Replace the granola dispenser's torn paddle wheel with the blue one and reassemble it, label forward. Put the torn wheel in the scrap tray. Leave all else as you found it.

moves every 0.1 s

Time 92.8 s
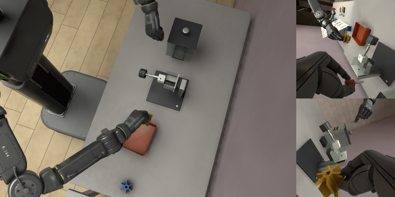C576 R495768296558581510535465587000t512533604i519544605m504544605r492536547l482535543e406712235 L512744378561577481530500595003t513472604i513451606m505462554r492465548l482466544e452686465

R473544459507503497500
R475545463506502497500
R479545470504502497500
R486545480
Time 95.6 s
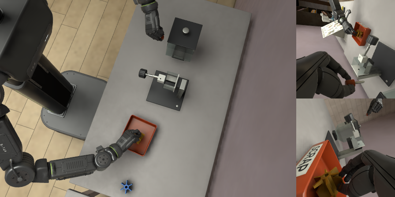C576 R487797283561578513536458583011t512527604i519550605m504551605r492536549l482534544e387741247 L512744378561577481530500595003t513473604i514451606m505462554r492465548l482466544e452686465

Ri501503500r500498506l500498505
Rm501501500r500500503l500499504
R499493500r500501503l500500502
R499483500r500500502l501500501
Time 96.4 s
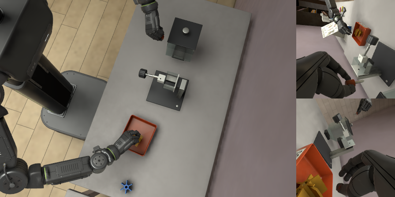C576 R486786279560579514543453577010t512528604i520551605m505551605r492533555l482533549e384736242 L512744378561577481530500595004t514473604i513452606m505462554r492465548l482466544e452686465

R488488470520521505500l500500501
R487496467523523506500
R487501465524525507500
R486503464525526507500e472515514
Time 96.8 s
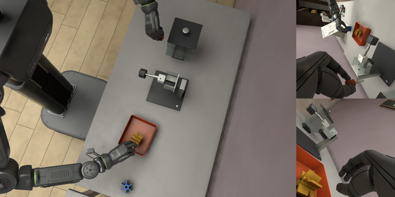C576 R482785269558579519564441549011t512527604i520551605m505551605r492533555l482533550e375736242 L512744378561577481530500595004t514473605i513452606m505462554r492465548l482466544e452686465

R486504464525526507500e472516517
R486504465524526507500e474516518
R486505464524526507500e477513517
R486505465524527507500
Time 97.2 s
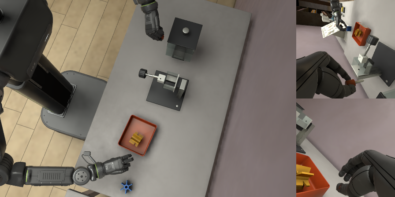C576 R478786257558578524578439511011t512527604i520551605m505551605r492533555l482533550e367741247 L512744378561577481530500595004t514473605i513452606m505462554r492465548l482466544e452686465

R486506465525527507500
R486506465525527507500
R486507465524526507500
R486508465524526507500
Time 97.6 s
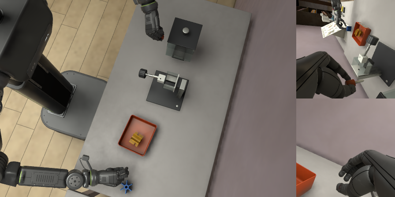C576 R474788246559576528580448471011t512527604i520551605m505551605r492533555l482533550e361741249 L512744378561577481530500595004t514473605i513452606m505462554r492465548l482466544e452686465

R487509466524526507500 Lt500491498
R486510466524526507500
R487512467524526507500e499487488
R487514468524526507500e503483483
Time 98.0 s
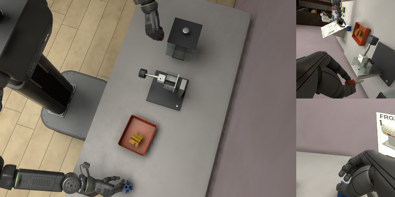C576 R470792235561573531571468437011t512527604i520551605m505551605r492533555l482533550e360738247 L512744378561577481530500595004t513474605i513452606m505462554r492465548l482466544e452686465

R488515469524526507500e508479480
R488518470524527507500e512478479
R489517474522524506500e514479481
R490516478518520505500e514483484
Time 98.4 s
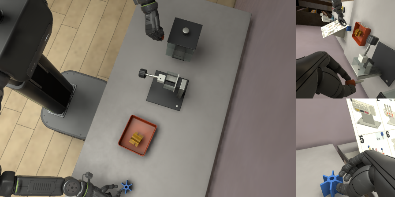C576 R467798226565569532551492414011t512527604i520551605m505551605r492533555l482533550e363732240 L512744378561577481530500595004t513474605i513452606m505462554r492465548l482466544e452686465

R493510486512513503500
R496505493506507502500 Li501508497
R498501497
hold
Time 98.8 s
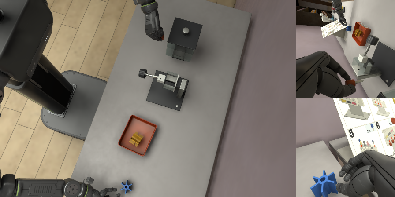C576 R466800223566568532543500410011t512527604i520551605m505551605r492533555l482533550e365729238 L512744378561577481530500595004t513474605i513452606m505462554r492465548l482466544e452686465

hold
R502507503
R505514506e510509505
R508517508e513512507
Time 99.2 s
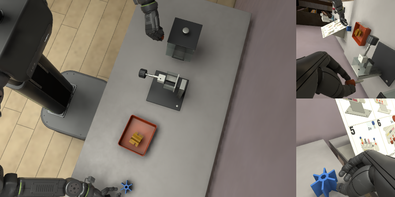C576 R467802224566568532543500410011t512527604i520551605m505551605r492533555l482533550e366731239 L512744378561577481530500595004t513473605i513451606m505462554r492465548l482466544e452686465

R509515508499500501500e514512507
R510512507e512511507
R509509506e511509506
R506505504500500500500e508506503
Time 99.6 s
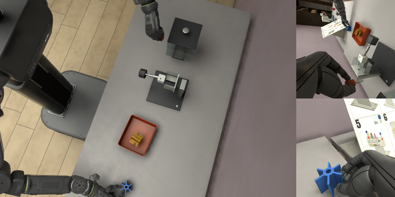C576 R470807226566569531543500410011t512527604i520551605m505551605r492533555l482533550e370734241 L512744378561577481530500595004t513473605i513451606m505462554r492465548l482466544e452686465

hold
R501500501
R500499501
hold
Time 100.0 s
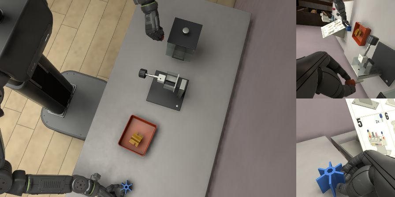C576 R471807226566568532543500410011t512527604i520551605m505551605r492533555l482533550e371735241 L512744378561577481530500595004t513473605i513451606m505462554r492465548l482466544e452686465

Rt500502500i500497500m500497500
Rt500505500i500495500m500495500
Ri500495500m500495500 Lt500490497
Rt500505500i500494500m500495500
Rt500504500i500494500m500495500
